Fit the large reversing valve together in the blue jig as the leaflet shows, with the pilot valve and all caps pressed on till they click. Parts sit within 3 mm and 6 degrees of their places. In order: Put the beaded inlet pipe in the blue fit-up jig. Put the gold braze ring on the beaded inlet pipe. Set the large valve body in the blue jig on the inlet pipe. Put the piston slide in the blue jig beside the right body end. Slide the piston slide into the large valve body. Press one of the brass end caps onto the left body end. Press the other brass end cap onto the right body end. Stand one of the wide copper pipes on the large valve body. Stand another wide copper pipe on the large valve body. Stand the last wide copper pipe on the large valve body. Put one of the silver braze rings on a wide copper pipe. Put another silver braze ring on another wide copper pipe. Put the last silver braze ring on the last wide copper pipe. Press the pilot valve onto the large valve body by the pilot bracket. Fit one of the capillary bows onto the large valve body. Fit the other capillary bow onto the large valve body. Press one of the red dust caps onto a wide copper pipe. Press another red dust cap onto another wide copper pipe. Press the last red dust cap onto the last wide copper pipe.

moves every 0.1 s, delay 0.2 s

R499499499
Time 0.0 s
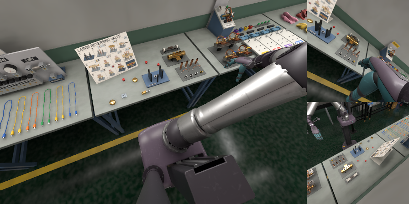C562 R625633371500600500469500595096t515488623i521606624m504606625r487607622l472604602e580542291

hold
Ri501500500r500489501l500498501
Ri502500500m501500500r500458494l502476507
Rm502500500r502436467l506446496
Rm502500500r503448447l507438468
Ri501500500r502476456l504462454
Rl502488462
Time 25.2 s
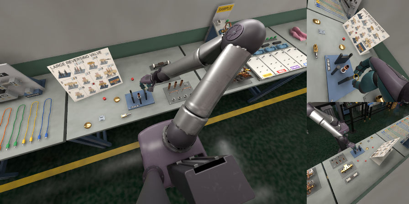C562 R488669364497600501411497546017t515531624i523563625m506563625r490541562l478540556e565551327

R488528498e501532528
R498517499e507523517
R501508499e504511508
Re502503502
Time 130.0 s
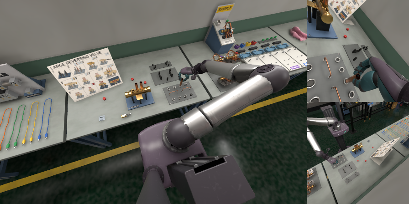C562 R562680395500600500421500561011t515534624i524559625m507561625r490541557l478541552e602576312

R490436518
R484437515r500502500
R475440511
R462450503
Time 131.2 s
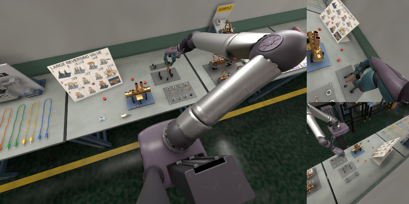C562 R528640396500600500421500561011t515534624i524559625m507561625r490543556l478542551e578547309

R436500475
R436499475
R437500475
R437499476
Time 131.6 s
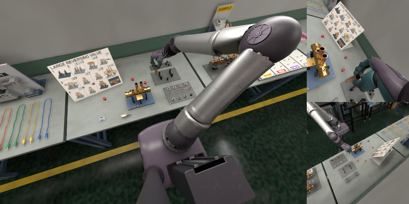C562 R506640388500600500421500561011t515534624i524559625m507561625r490543556l478542551e567541310

R437499476
R439500472
R442501467
R454505460
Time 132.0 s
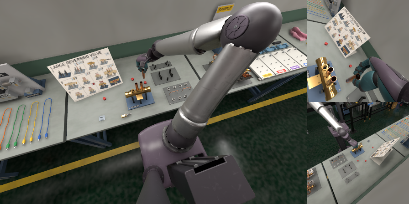C562 R484640380500600500421500561011t515534624i524559625m507561625r490543556l478542551e553536311

R472509453
R490515458
R500519471
R502519487
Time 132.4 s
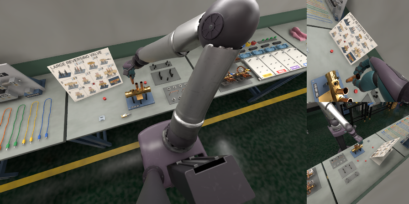C562 R468642367500600500421500561011t515534624i524559625m507561625r490543556l478542551e540532307

Ri499492497
R501505499
hold
hold
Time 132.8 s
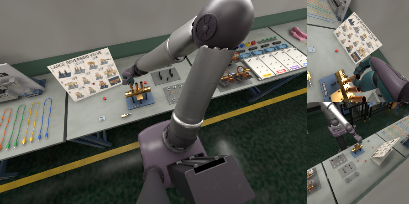C562 R467648360500600500421500561011t515534624i524559625m507561625r490543556l478542551e537532308

hold
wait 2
R502499499
R503499500
hold
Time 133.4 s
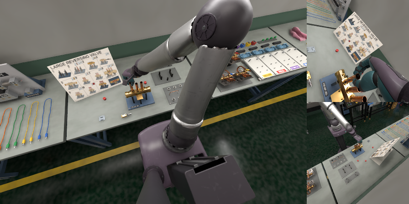C562 R467648360500600500421500561011t515534624i524559625m507561625r490543556l478542551e537532308

R502500499
hold
hold
R502502499
R502505498501500500500
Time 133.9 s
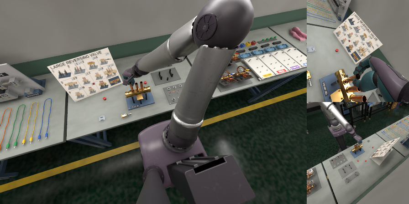C562 R467649360500600500421500561011t515534624i524559625m507561625r490543556l478542551e537532308

R502507498
R501507499
R501507499501500500500i499493498m499490496
R501508499
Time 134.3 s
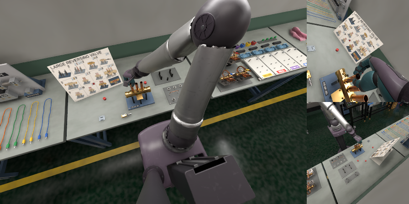C562 R468650360500600501420499561011t515534624i524559625m507561625r490543556l478542551e537532309

R501508499
R501508499
hold
hold
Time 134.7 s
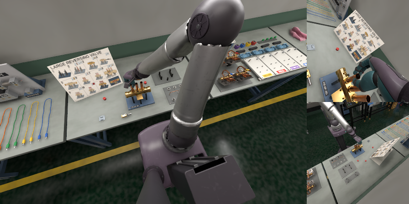C562 R468653360500600501421499561010t515535624i525559625m506561625r490543556l478542551e535533311

hold
Rt500514495i498495498m500492496
Rt500505499i499498500m500497499
Rt500499500i500501500m500501500
Rt500497500i501503500m500503500
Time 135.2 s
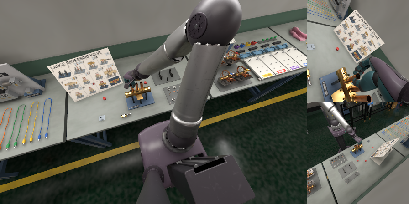C562 R468654360500600502420499561010t515535624i525559625m506561625r490543556l478542551e535533312

Rt500496500i501505500m500505500
Rt500493500i500509500m500507500r500500503l500499501
Ri499506500m500504500r500498506l501498505
Rt500496500i499503500r500499504l500498504
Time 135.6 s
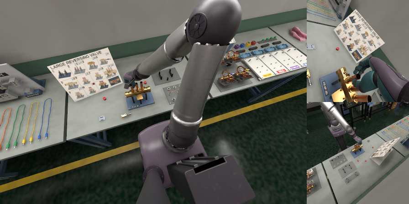C562 R468654360500600502420499561017t515532624i525562626m506564625r490543556l478542551e535533312

Rt500499500i499500500r500498505l501498506
Rr500498503
Rr500498503l501499504
Rr500500502
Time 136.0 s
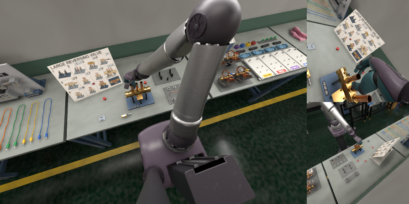C562 R468654360500600502420499561027t515526624i524568626m506568625r490542561l478540555e535533312

Rr500500502l500500501
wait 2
R502492499
R502484499
R502478500
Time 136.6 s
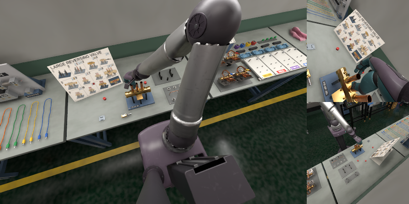C562 R468654360500600502421499561027t515526625i524568626m506568625r490540566l479539559e535533312

R501478499
R501485500
R500492499
hold
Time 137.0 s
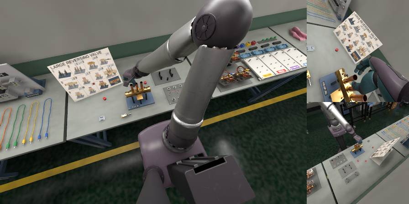C562 R468648360500600502421499561027t515526625i524568626m506568625r490540566l479539559e537531307

hold
R501499499
hold
Rt500496501i500505501m500502500r500500501
Rt500485502i500518502m500512502r500498512l501499504
Rt500472501i498529501m499525502r498512541l501501526
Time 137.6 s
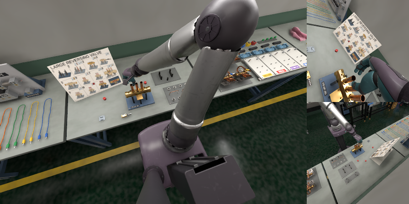C562 R468647360500600502421499561027t515526625i524568626m506568625r490540566l479539559e538531306

Rt500468498i497529498m498532500r497546554l497524546
Rt500476496i497520496m498526498r497562541l492559540
Rt500487497i499510497m499515498r499550516l492560518
Rr500526501l496542496
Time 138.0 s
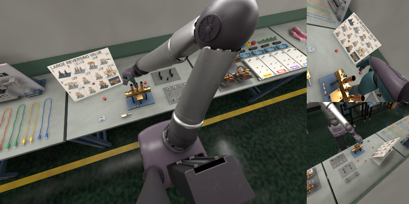C562 R468647360500600502421499561078t515501626i522596627m505591628r488550607l479539586e538531306

Rr500512498l500514495
R503499499t500510502i500495501m500495500r500497499l501490503
R510498499500501501500t500511501i500488501m500489499r500491499l501476506
R521497499500503501500t500515501i500486501m500489500r500489500l500495503
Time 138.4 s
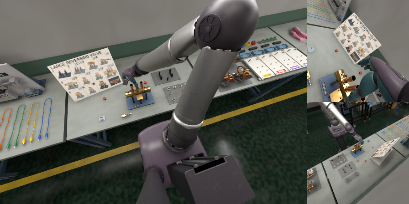C562 R468647360500600502421499561096t515488623i521606624m504606626r487604622l472602604e538531306

R537496500500505501500t500511500i500490500m500489500r500489500l500494501
R550495499500506501500t500511500i500489500m500488500r500488500l500490500
R559495499500507501500t500512500i500490500m500488500r500489500l500488500
R562495499501508500500t500511500i500490500m500488500r500488500l500491499
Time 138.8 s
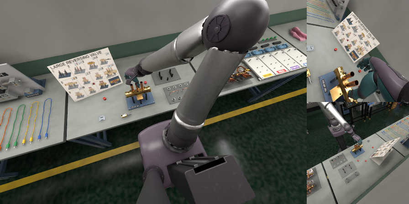C562 R473646360499600502422498563074t515503625i521591626m504594625r487592622l472589609e543531304

R564496499501508500500t500510500i500489500m500488500r500488500
R565497499500508500500t500509500i500490500m500489500r500495500
R566501499500508501500t500502499i500497499m500499499r500496500l500501500
R566505499500508501500t500501500i500496500m500497500r500497500l500500501
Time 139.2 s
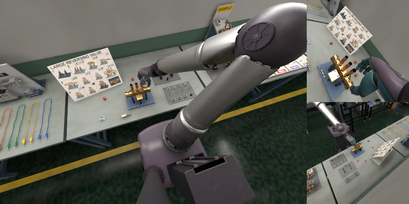C562 R493644360499600503428497569047t515516625i521578626m504578626r487577622l472574609e557531295

R563513499500508500500t500502500i500497500
R560522499500508500500t501510499i500493499m500495500l500499500
R553533500500507500500t500502500i500498500m500499500
R546543500500506500500t499500500i500501500m500499500
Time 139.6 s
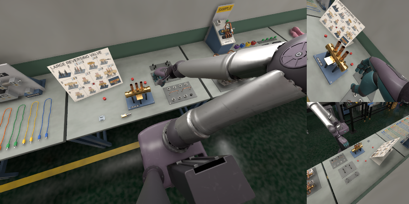C562 R515646361498600503435496576038t515520624i521572626m504573625r487572622l472574610e572535286

R538551499500505500500t499497500
R532556499500504500500t500499500
R529558499500504499500
R527558499500504499500
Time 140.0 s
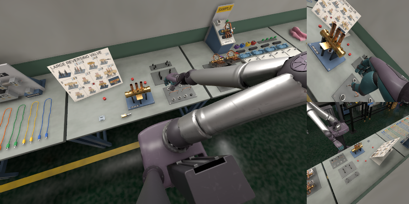C562 R532659361497600503441496580033t515523624i521570625m504571625r487571622l472573609e585544289

R524557499
R520554499501503500500
R514545499
R507533499e516531513
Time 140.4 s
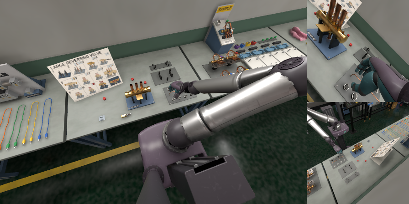C562 R542679361497600503444496583033t515523624i521571625m504571625r487571622l472573609e596558299

R502519499500500499500e507517509
Re502507505
R500502499
hold
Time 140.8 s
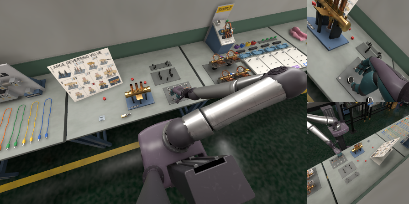C562 R545692361497600504446495584033t515523624i521571625m504571625r487571622l472573609e603571303

hold
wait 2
R498499500
hold
hold
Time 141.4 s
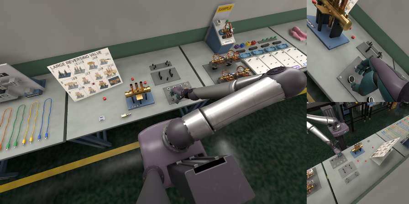C562 R545693361497600503446496584033t515523624i521571625m504571625r487571622l472573609e603571304

hold
R499508499
R499516499
R499522499
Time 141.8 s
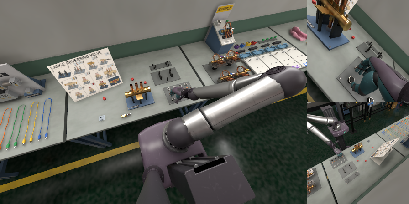C562 R545693361497600503446496584033t515523624i521571625m504571625r487571622l472573609e603571304

R500520500
R500513499
hold
hold
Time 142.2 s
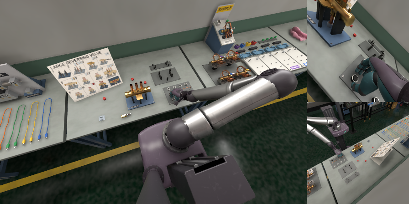C562 R545700361497600503446496584033t515523624i521571625m504571625r487571622l472573609e605577307

hold
Rt500505500i500494500m500494500r500493500l500494500
Rt500502500i500498500m500499500r500494500
Rt500503500i500498500m500499500r500494500l500494500
Rt500504500i500495500m500495500r500494500l500495500
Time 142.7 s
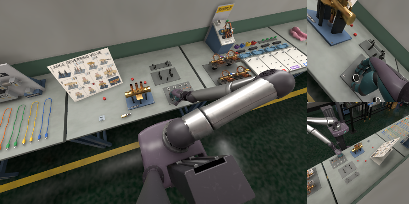C562 R545700361497600503446496584031t515524624i521570625m504570625r487570622l472572609e605578308

Ri500495500m500495500l500495500
Rt500504500i500495500m500495500
Rt499500500i500499500r500497500l501497500
Rt500503499i500498499m500499499l501497500
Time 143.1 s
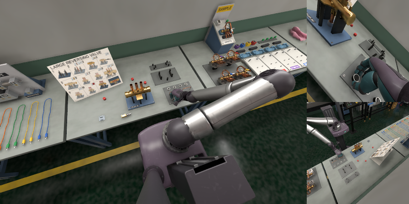C562 R545700361497600503446496584022t515528624i521564626m504565626r487562622l472564609e605578308

Rt500504499
Rt501505499i500497499m500499499r500498500l500498500
hold
hold
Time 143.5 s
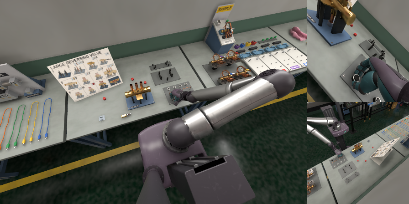C562 R545700361497600503446496584021t515528624i521564625m504564625r487559622l473560609e605578308

R500497499m500498500
R500494499
R499489499
R499486499
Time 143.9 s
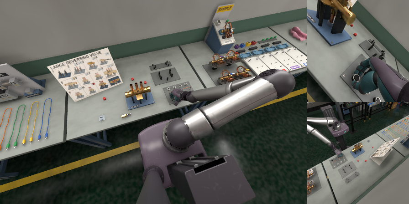C562 R545700361497600503446496584021t515528624i521563625m504564625r487557622l473559609e605578308

R499488499
hold
hold
hold
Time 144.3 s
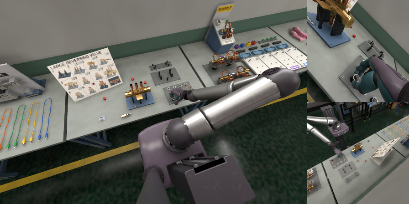C562 R545696361498600504445496584021t515528624i521563625m504564625r487557622l473559609e604574306

R497490500
R493478500
R488460501
R484448501
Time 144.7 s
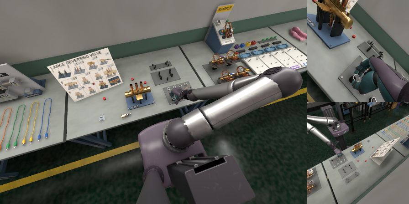C562 R544694361497600503446496584021t515528624i521563625m504564625r487557622l473559609e603573306

R482439501
R481435500500499500500
R480433500
R479433501
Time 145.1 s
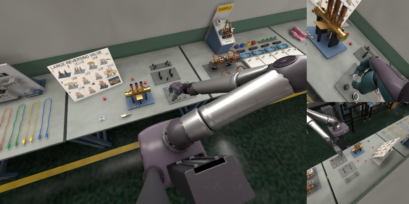C562 R539677361498600504446496584021t515528624i521563625m504564625r487557622l473559609e595558301

R475436501500499500500
R468440502
R457450503500498500500
R447460504
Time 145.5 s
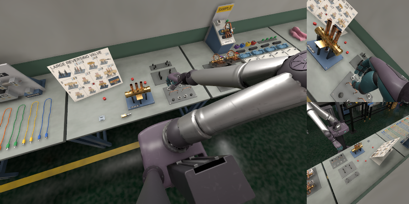C562 R532654362498600504445496583020t515528624i521563625m504564625r487557622l473559609e581541287

R439476505500498500500
R437488505500498500500
R441497505
R448501504501498500500
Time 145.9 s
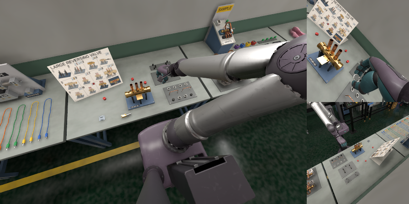C562 R514642363499600503443497582020t515528624i521563625m504564625r487557622l473559609e565532282

R455502504
R459504503
R462505503500499500500
R464507502
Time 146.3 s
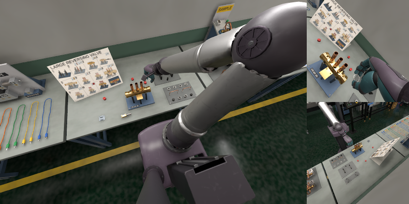C562 R497642365499600504442496581020t515528624i521563625m504564625r487557622l473559609e550528290

R469509502500498500500
R478515500
R489518500
R496515499
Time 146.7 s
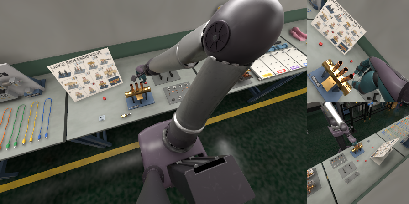C562 R485645366499600504441497580020t515528624i521563625m504564625r487557622l473559609e539528295

R500507499
hold
hold
hold
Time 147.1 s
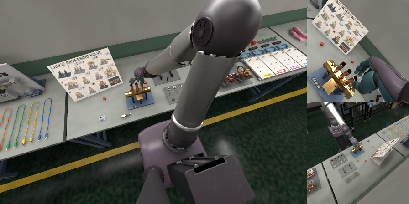C562 R483649366499600504440497580020t515528624i521563625m504564625r487557622l473559609e535529300

hold
hold
R502499499
hold
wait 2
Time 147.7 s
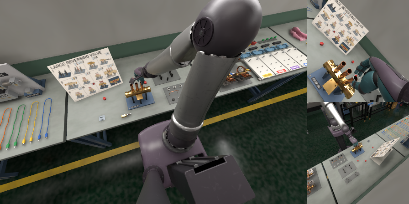C562 R483649366499600504440497580020t515528624i521563625m504564625r487557622l473559609e535529300

R501503500500500501500
R501506500
R501508500t499504499
R501507500500500501500
R501510499
